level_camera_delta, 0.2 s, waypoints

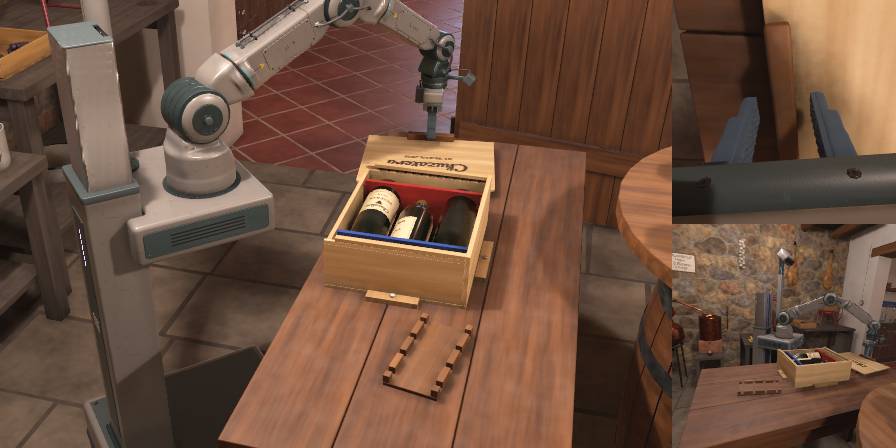R 242 859 1952, 0 100 0, -15 0 -99, 39. Base. Camera 913, 0 50 86, 100 0 0

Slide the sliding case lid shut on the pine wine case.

R500515500500500500500 B500500500
